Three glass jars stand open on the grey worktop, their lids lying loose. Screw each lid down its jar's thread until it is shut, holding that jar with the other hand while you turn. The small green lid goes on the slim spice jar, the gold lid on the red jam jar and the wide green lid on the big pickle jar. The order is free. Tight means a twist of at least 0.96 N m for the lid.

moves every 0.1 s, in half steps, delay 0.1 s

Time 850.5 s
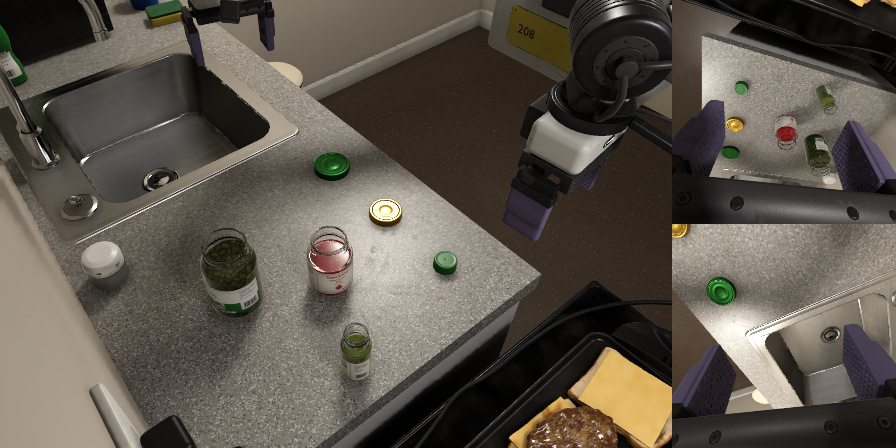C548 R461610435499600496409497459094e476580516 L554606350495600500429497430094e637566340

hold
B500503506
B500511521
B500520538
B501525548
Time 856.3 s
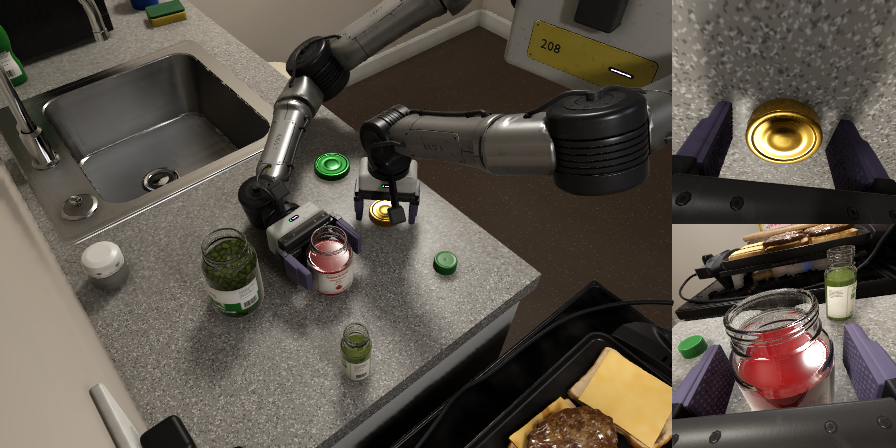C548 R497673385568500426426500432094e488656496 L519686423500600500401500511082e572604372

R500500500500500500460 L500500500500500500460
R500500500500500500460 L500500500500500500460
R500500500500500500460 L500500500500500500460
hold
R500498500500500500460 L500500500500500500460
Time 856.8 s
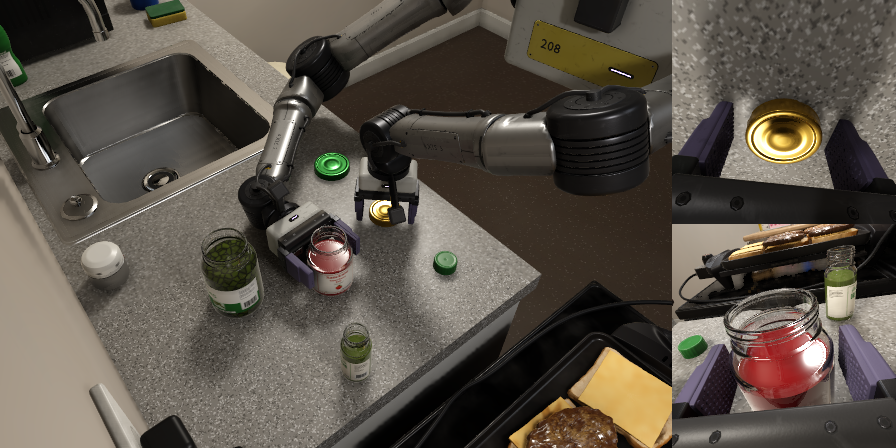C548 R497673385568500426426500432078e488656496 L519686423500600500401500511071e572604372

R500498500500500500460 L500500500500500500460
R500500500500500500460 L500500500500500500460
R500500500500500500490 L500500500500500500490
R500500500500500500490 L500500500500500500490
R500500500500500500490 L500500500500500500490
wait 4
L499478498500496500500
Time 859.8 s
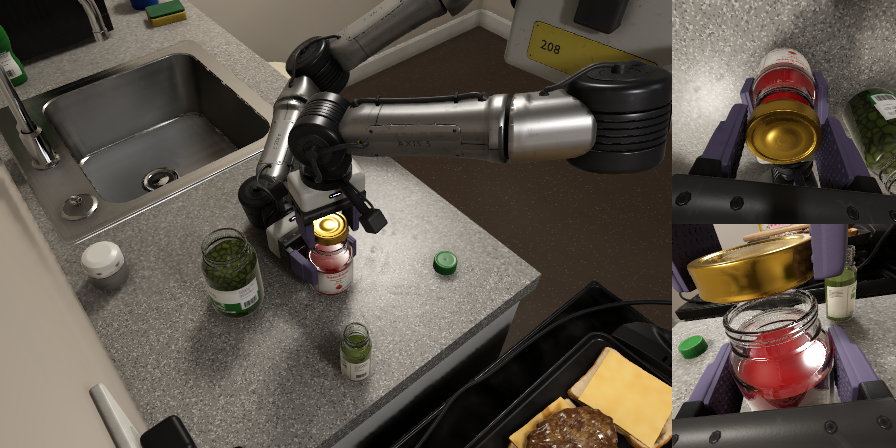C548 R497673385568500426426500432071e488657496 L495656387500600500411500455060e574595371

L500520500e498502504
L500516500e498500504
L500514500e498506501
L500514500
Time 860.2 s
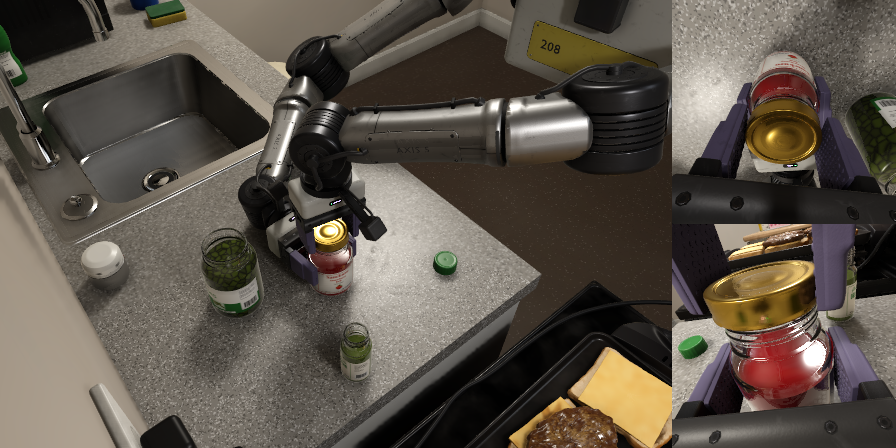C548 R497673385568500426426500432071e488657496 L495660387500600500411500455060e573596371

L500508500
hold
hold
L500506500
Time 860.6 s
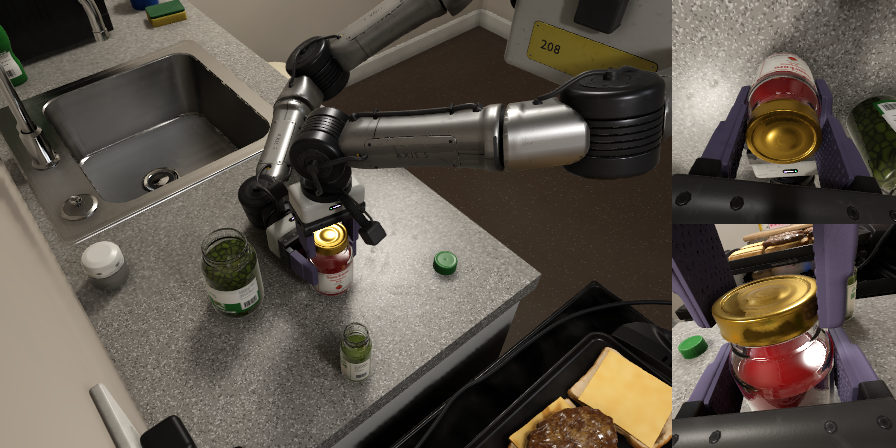C548 R497673385568500426426500432071e488657496 L495662387500600500411500455060e573597371

L500510500500504500500
L500508500500530500500
L500506500500562500500
L498506501500588500500
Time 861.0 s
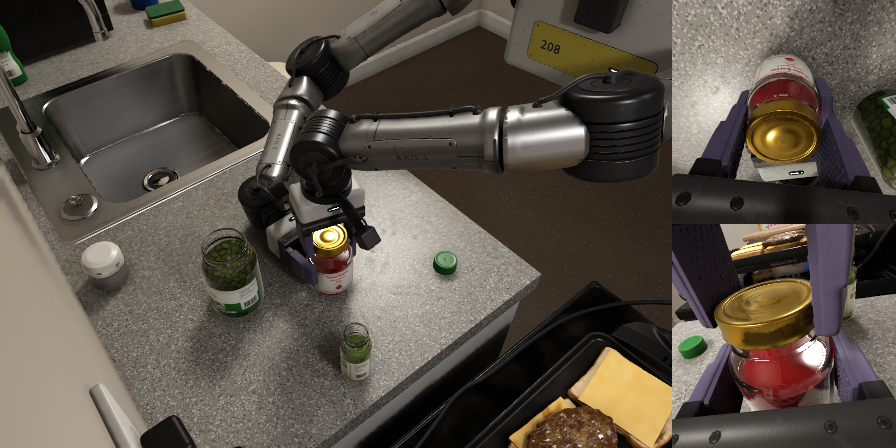C548 R497673385568500426426500432071e488657496 L495662387500600500405500469060e573598371

L498506501500604500500e500512500
L498506501500612500500
L498506501498612501500e502508499
L498506501498612501500
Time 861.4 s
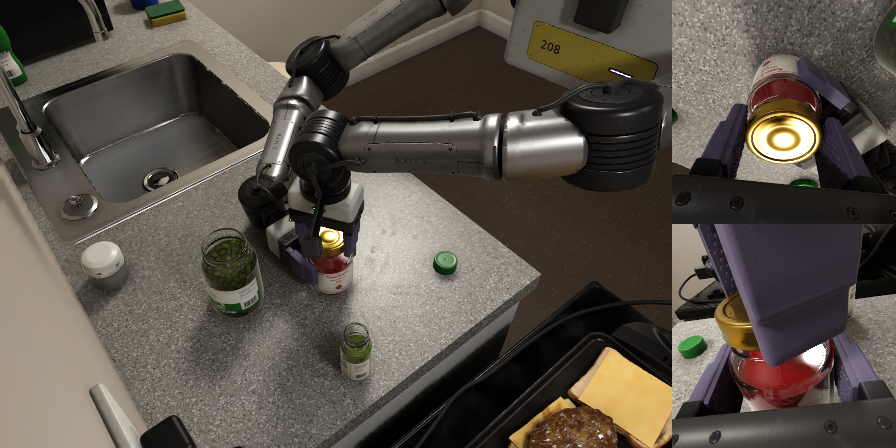C548 R497673385568500426426500432071e488657496 L495662387500600500410500543060e573600370

L499504503498614501500
L499504503498614501500e502506499
L501504502500614500500
L501504502500612500500
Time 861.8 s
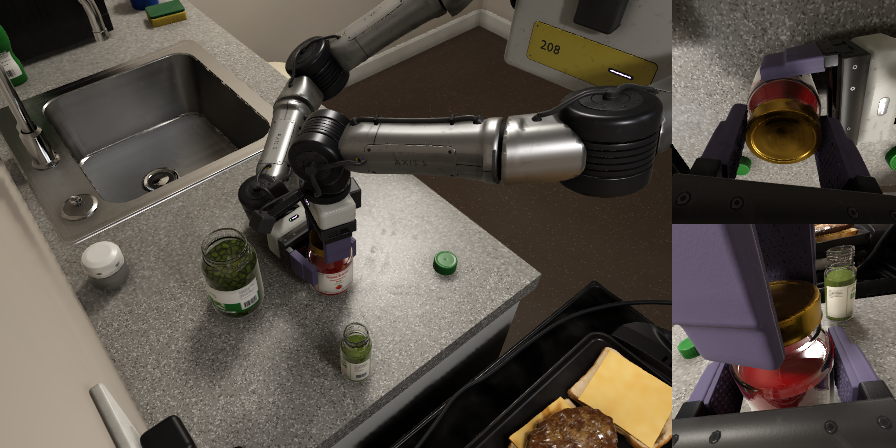C548 R497673385568500426426500432071e488657496 L495663387500600500471500596060e573602370

L501504502500612500500e503506498
L501504502500614500500
L501504502500614500500
L501502502500612500500e502504499
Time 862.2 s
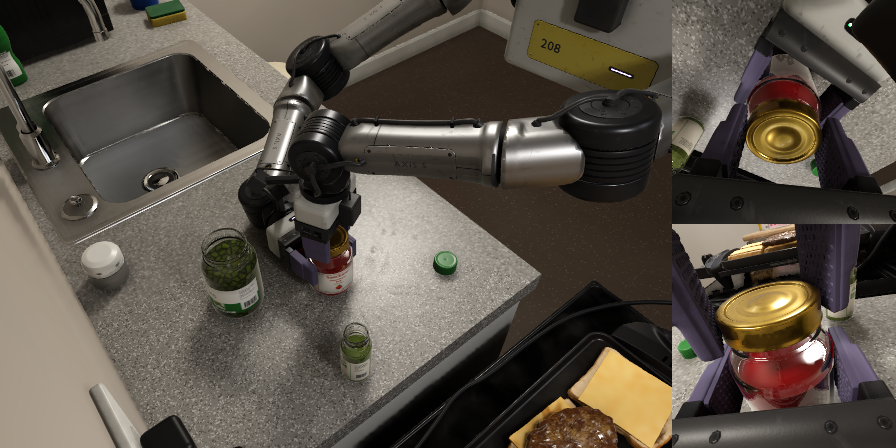C548 R497673385568500426426500432071e488656496 L495663387500600500551500586060e573603370

L503502501498612501500
L502502499500612500500
L502502499500612500500e503506498
L502502499500612500500
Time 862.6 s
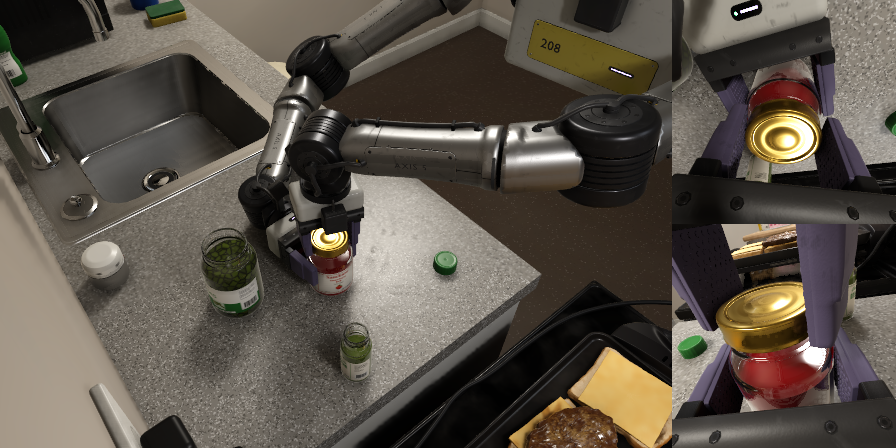C548 R497673385568500426426500432071e489656496 L495663387501600500598499520060e574605370

L502502499500610500500
L502502499500610500500e502502496
L501500497501608502500
L501500497500592500500
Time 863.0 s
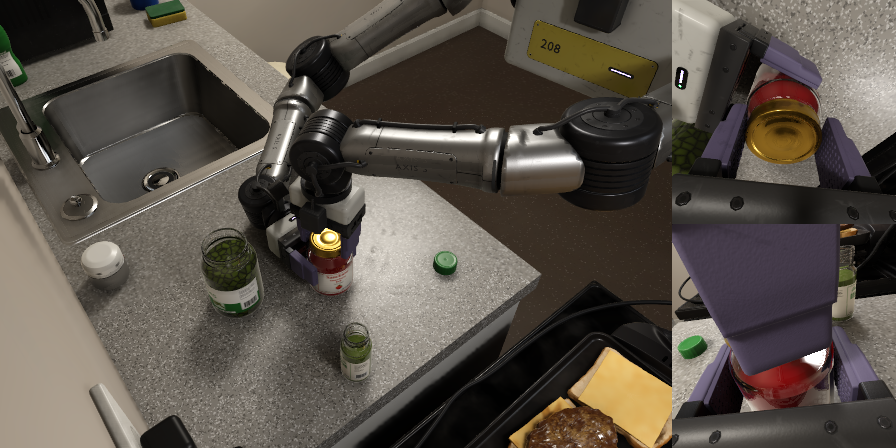C548 R497673385567500426426500433071e488656496 L495663387500600500575500434060e574606369

L500500500500572500500
L500500500500544500500
L500500500501522502500
L500500500500514500500
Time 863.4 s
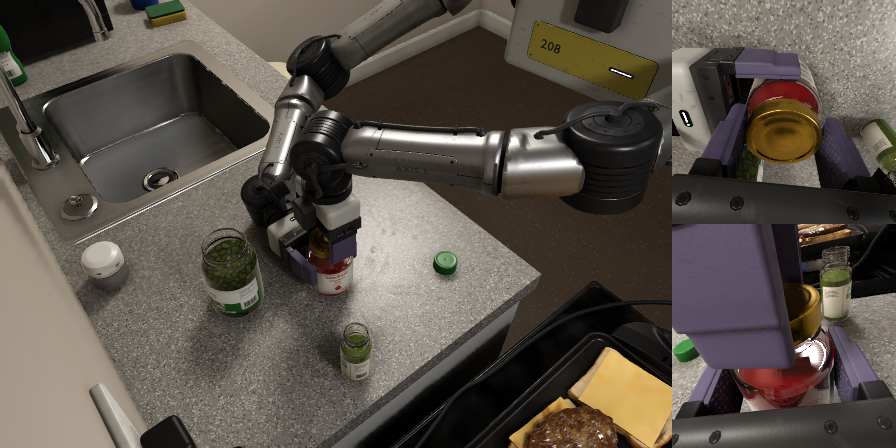C548 R497673385565500424424500435071e489657497 L495663387500600500552500415060e574607369

Le498492501
hold
hold
L501500502500530500500
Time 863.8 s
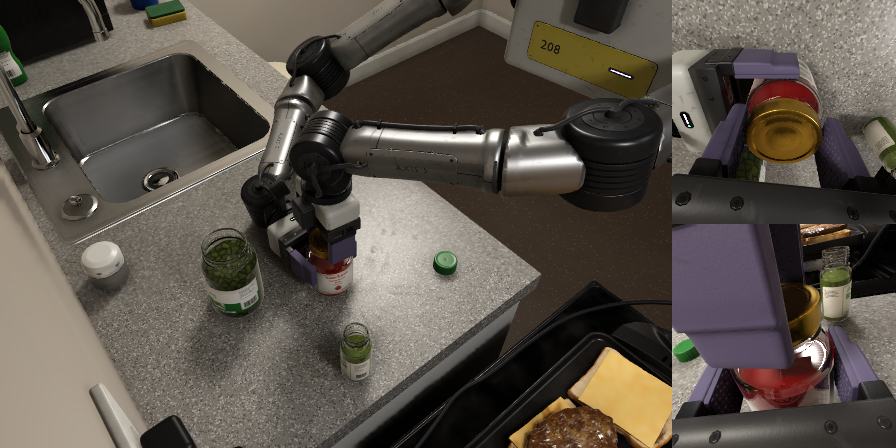C548 R497673385565500424424500435071e489657497 L495663387500600500551500414059e574606369

L501500502500552500500
L500500500500560500500
L500500500500558500500
L500500500500554500500
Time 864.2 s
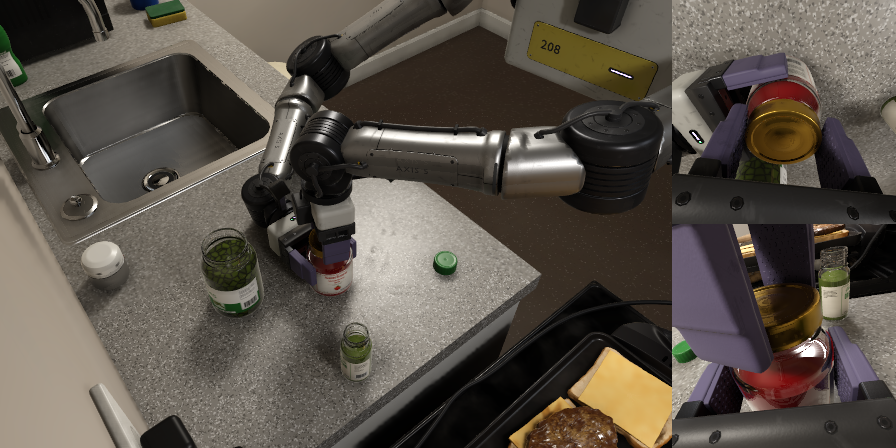C548 R497673385564500423423500436071e489657497 L495663387500600500524500403060e574606369

L500500500500548500500
L500500500500534500500
hold
hold
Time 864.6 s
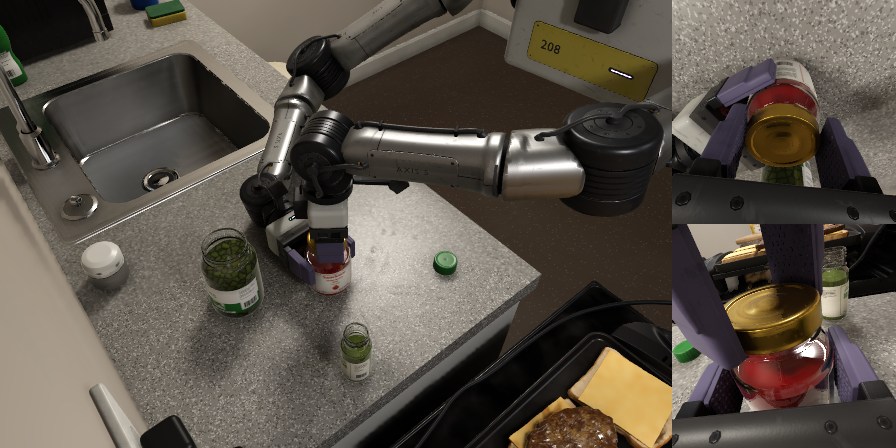C548 R496673385565500424424501435071e489657497 L496663387501600500501500400060e574607369

L497500499501500502522
hold
hold
hold
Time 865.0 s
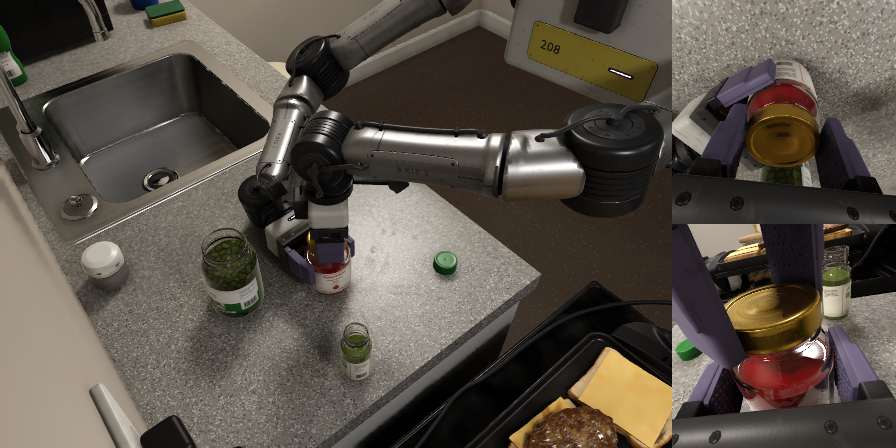C548 R496673385566500425425501434071e488657497 L496663387500600500503500400061e574607368

hold
hold
hold
hold
Re501500502 L500484500500494500500e500482500
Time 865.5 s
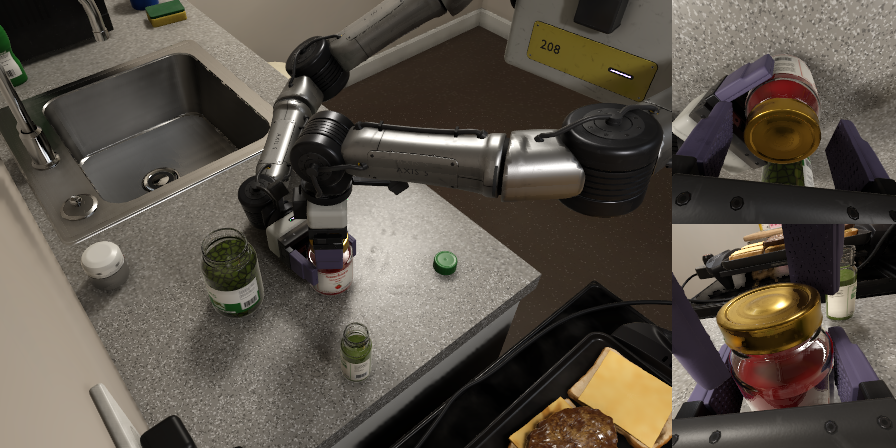C548 R497673385568500426426500432071e488657496 L495663387500600500501500400082e574607368

L500468500498484501500
L500460500498462501500
R502498499 L503462498499442503500
R509496506 L512464497499430510500
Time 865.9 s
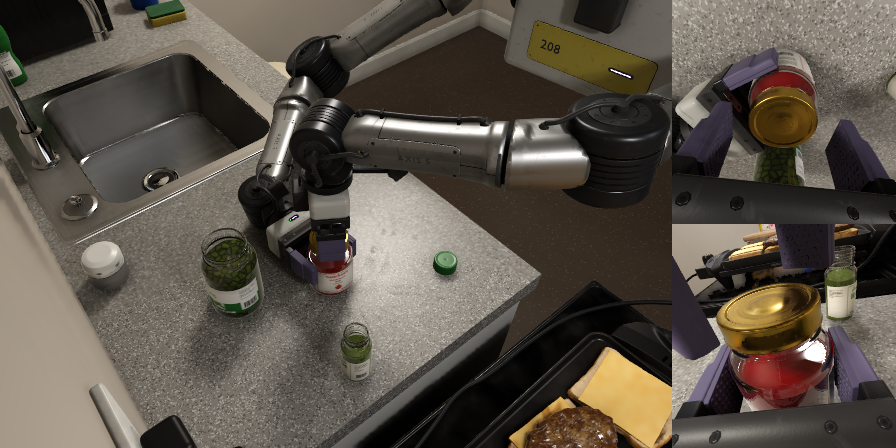C548 R497673385568500426426500432071e488657496 L495658387499600500516500401082e575603368

R518492512 L521468496500424514500e534466461
R528492520 L530476494503424519500
R537496526 L533482495504424521500
R544496530 L537488494506426523500
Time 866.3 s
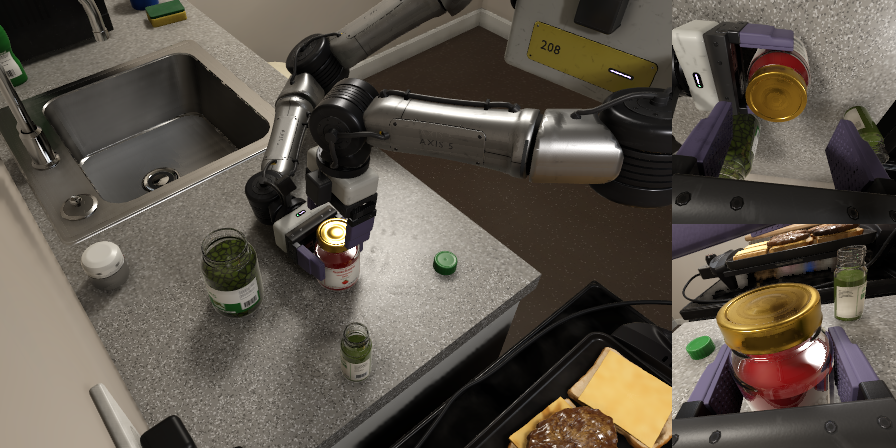C548 R502672388568500426426500432071e488657502 L500650386488599497569506428082e583596358

R546496532e501496538 L538492496509426525500
R543498532 L537494494512426525500
R543498532 L536494493514428524500
R541500528 L534494494516436520500e538494470
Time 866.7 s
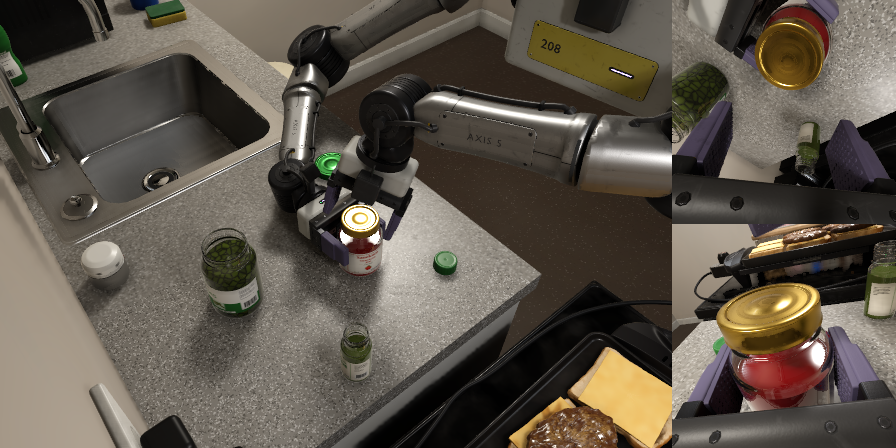C548 R511672395567500426426500433071e489657510 L508648385472596492594525476082e594594349

R536498524 L531492496517444518500e532494476
R526502517 L522492497515456512500e525494483
R515504512 L515492497510468508500e517498489
R506504506 L508496497505482504500e508498494
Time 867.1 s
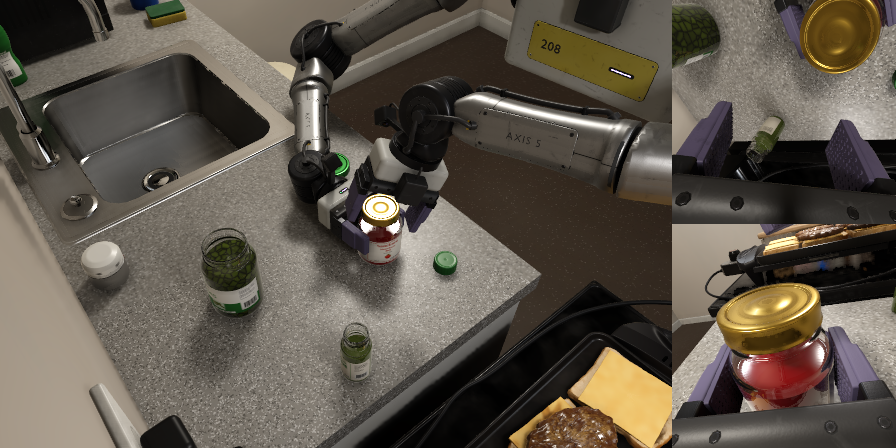C548 R518672400568500426426500432071e490658515 L514647384464593490592537515082e599593345

R501500502 Le503498498
hold
hold
R500500500500500500523 L516510506508480502500
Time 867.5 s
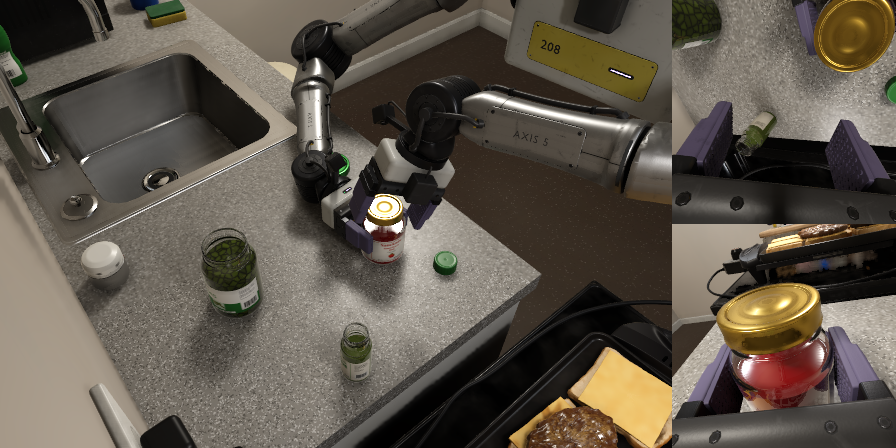C548 R519673400568500426426500432071e490658515 L515647384464593490590538520082e600592345

L532524512517458503500
L550534517525442505500
L562536521528430505500
R500500500 L570538523532420505500
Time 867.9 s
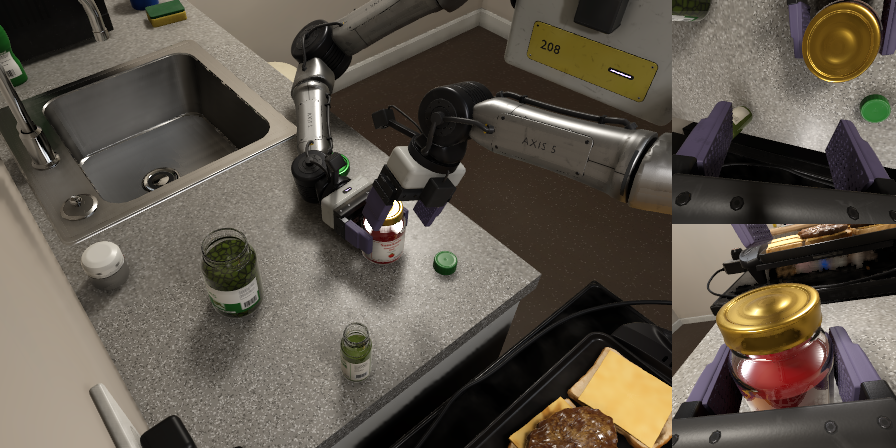C548 R519673400568500426426500432077e490658515 L521651386464593490580536547082e602596342

R497500502 L573538523533416507500
R483496518 L573542523535414505500e529548483
R466490535 L568548522533414502500
R445474544500504500500 L548556518531422499500
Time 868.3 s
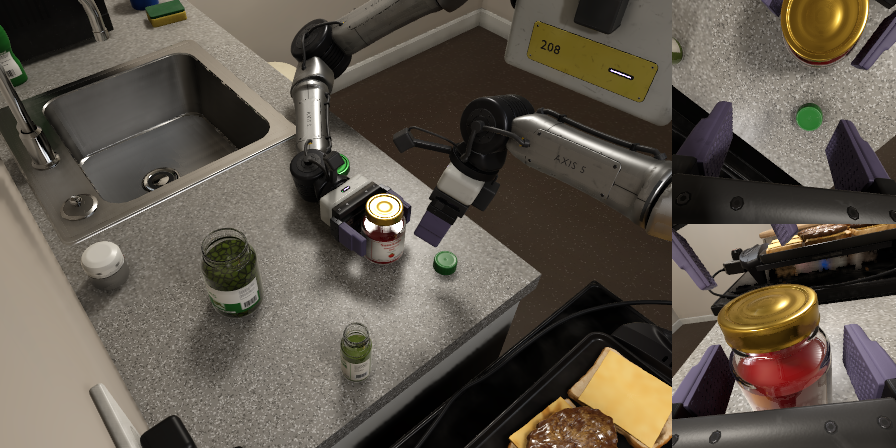C548 R517672403568500426426500432094e489656518 L539661392466594491527519594082e611609337

R429456541500510500500e488456544 L528556513525432498500
R426438518500514500500 L512550504519448497500
R430426492500518500500 L500538500513464498500
R440428461500520500500 L498522497507480500500
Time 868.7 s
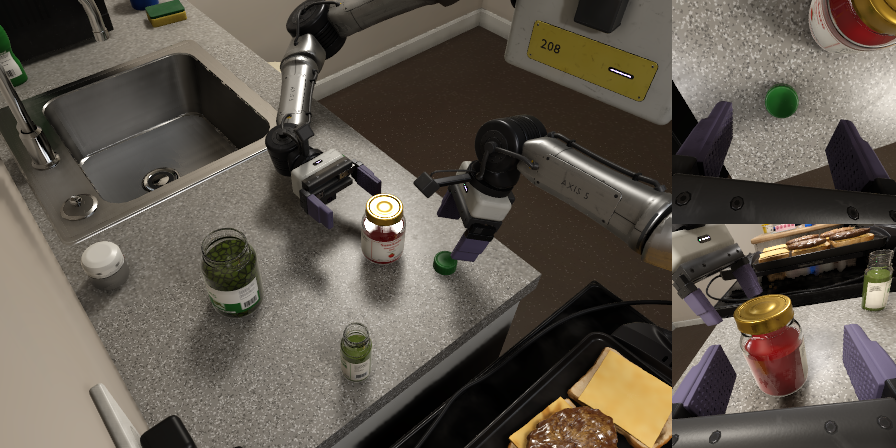C548 R504664409563500422422500437094e487649525 L544671395470595492486503599082e612618337

R452434436500522500500
R473456412500522500500
R493478399498522501500
R511502394498522501500
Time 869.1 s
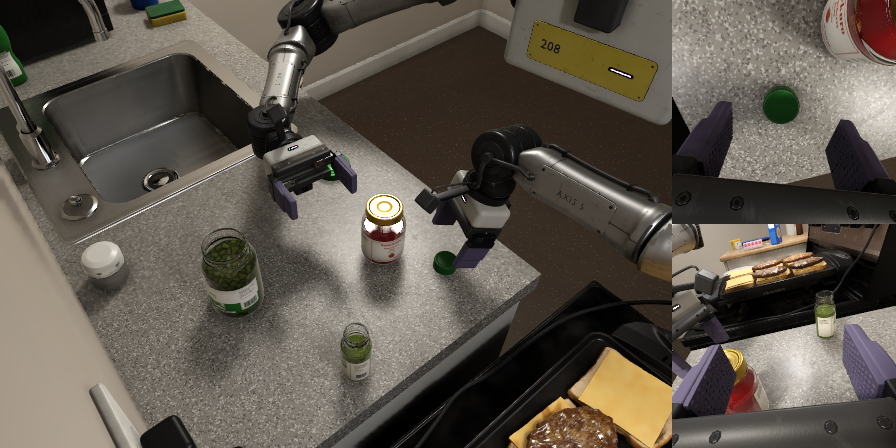C548 R493650394548501413413500452094e483646513 L544674394471595493477500597082e612621338

R519516396500520500500
R525526397502516499500
R524526402500514500500
R518518423
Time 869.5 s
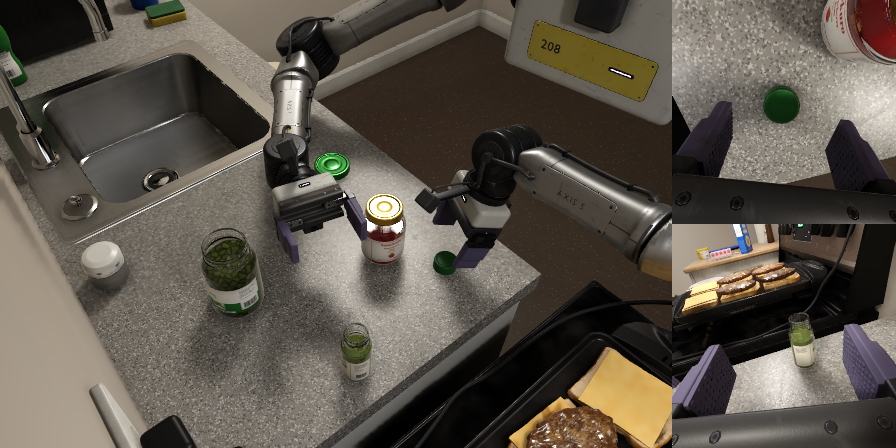C548 R497652374538500407407500462094e484649499 L544673394471595493477500597082e612621338

R509508448
R501502476
R500502493
hold
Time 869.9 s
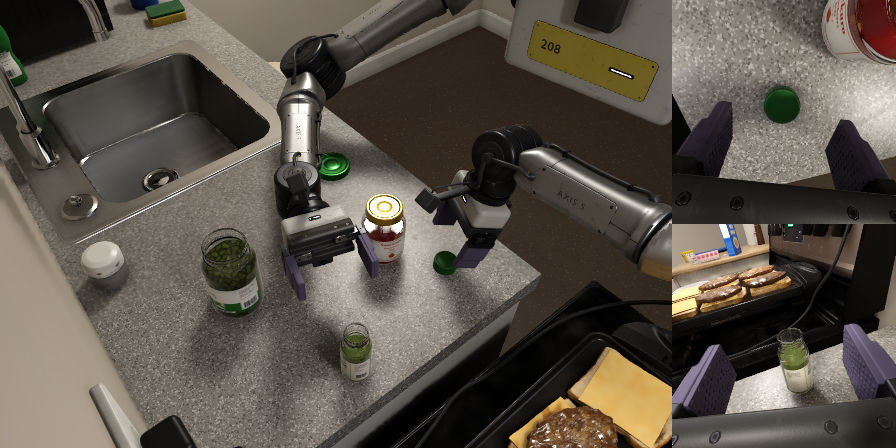C548 R499654362535500406406500465094e487651487 L544673394471595493477500597082e612621338

hold
R504516488500500500475e504504488 L496510498503498491479
R508534476 L492520498506498479500
R513550462 L491526497506498469500
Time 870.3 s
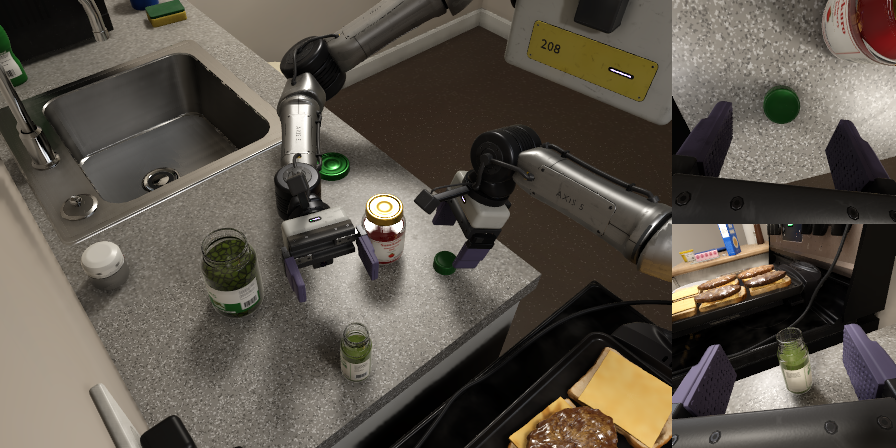C548 R499656361535500406406500465094e487652486 L544674394474596494477500597082e612621338

R517562453 L492528496508496466500
R520562443 L495534496507496471500
R522552439 L499538498504496481500
R519536449 L500534500503498491500
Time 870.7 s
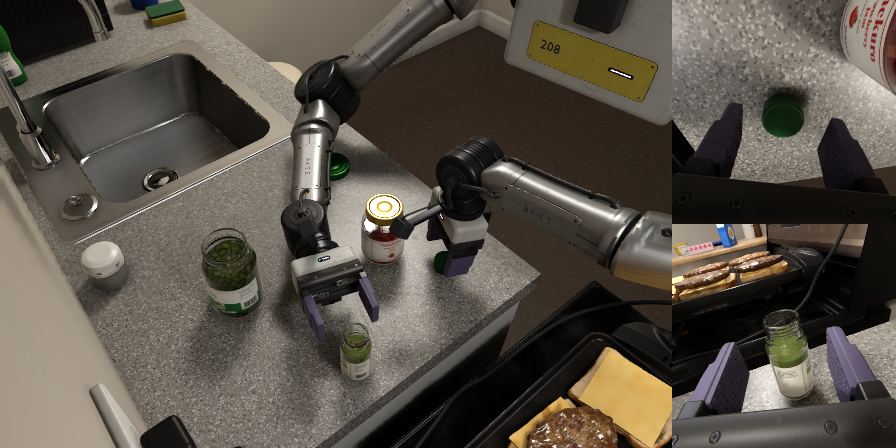C548 R503668351535500406406500465069e495660476 L542681393496600499474500597062e606623342

R513522465 L500526500
R504510485 L500514500500500500500
hold
R498502501
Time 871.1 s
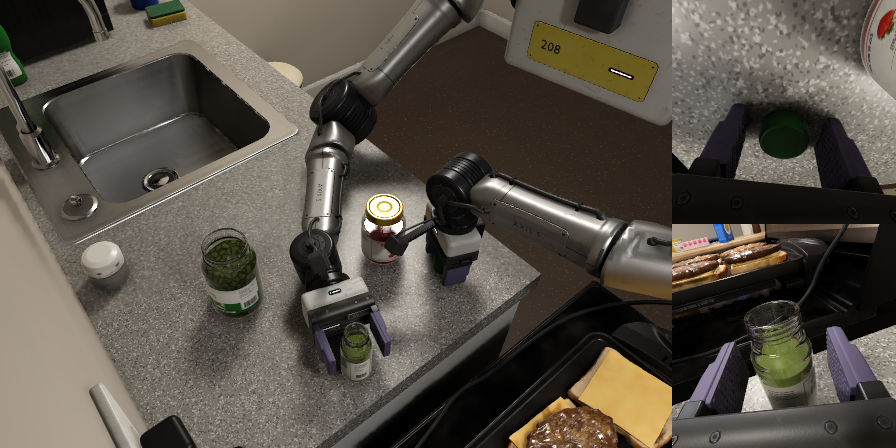C548 R506673343535500406406500465069e501662467 L542686393500600500474500596061e605626343

hold
R502500499500500500460 L500500500500500500460
R500498500500500500460 L500500500500500500460
R500498500500500500460 L500500500500500500460
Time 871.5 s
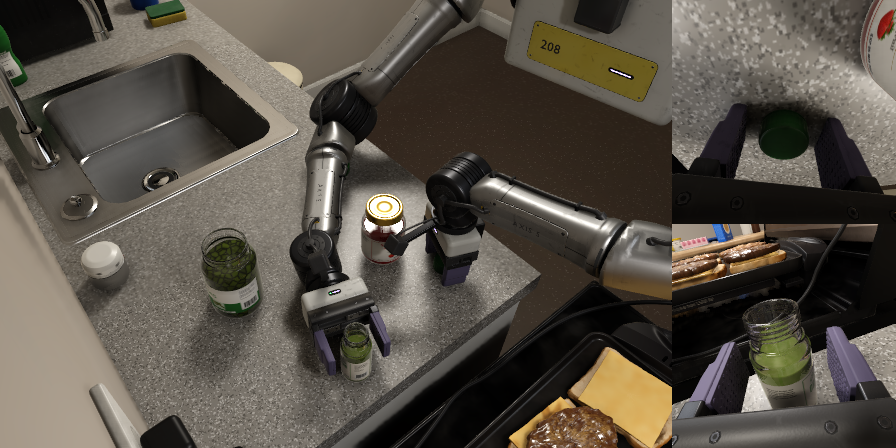C548 R506673343535500406406500465069e501662467 L542686393500600500474500596061e605626343

L500500500500498500460
R500500500500500500460 L500500500500498500460
R500500500500500500460 L500500500500500500461
R500500500500500500460
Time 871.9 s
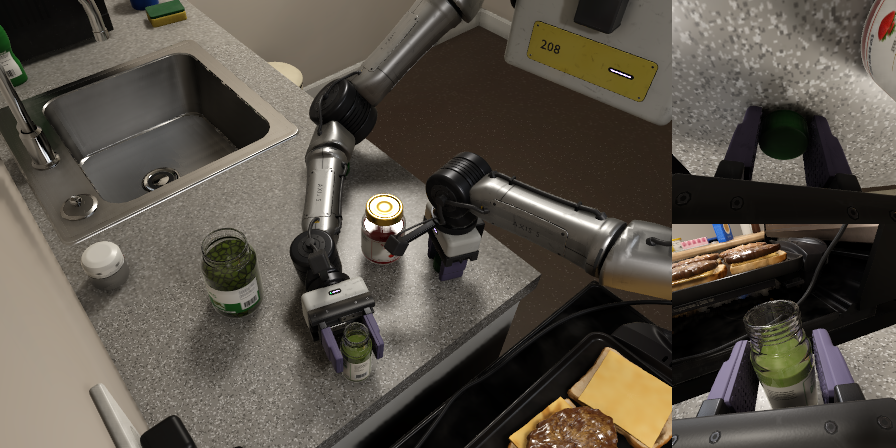C548 R506673343535500406406500465044e501662467 L542686393500600500473500596038e605626343

R500500500500500500490
R500500500500500500490
R500500500500500500490
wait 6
R498498504 L499476498500486500500
R496494512 L496450498500470500500
